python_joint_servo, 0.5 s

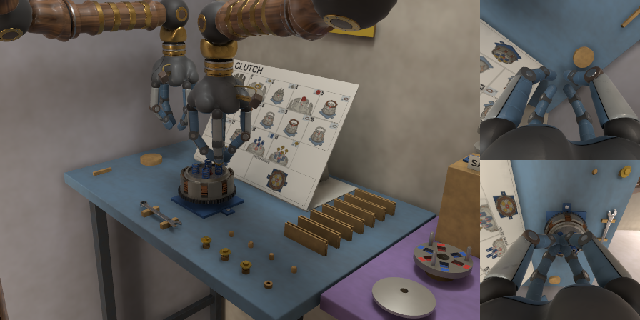R joints -25 64 -82 55 64 -81 -57, 539 364 936, 0 0 -100, -74 67 0, 5, tips 0 -13 176, 10 0 175, 0 11 175, -10 -1 175. L joints 78 55 -82 79 53 -90 -5, 614 642 933, 0 0 -100, -100 6 0, 26, tips 0 23 179, 23 0 179, 0 -23 179, -23 0 179. Torso joints 516. Base. Camera -71 -396 1307, 62 70 -36, 75 -66 1
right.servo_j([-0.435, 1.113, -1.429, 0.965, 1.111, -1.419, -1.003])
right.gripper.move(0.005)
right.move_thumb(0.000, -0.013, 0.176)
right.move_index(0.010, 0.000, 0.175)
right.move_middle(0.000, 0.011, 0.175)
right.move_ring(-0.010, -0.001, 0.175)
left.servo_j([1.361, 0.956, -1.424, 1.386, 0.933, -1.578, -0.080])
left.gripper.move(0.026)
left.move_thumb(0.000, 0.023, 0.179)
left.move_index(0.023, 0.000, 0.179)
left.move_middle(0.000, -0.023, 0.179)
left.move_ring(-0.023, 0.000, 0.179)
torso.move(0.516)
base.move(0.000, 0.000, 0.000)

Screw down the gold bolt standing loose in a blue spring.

right.servo_j([-0.430, 1.162, -1.525, 0.961, 1.209, -1.371, -1.848])
right.gripper.move(0.013)
right.move_thumb(0.000, -0.016, 0.179)
right.move_index(0.016, 0.000, 0.179)
right.move_middle(0.000, 0.017, 0.179)
right.move_ring(-0.016, 0.000, 0.179)
left.servo_j([1.361, 0.956, -1.424, 1.388, 0.933, -1.580, -0.080])
left.gripper.move(0.027)
left.move_thumb(0.000, 0.022, 0.179)
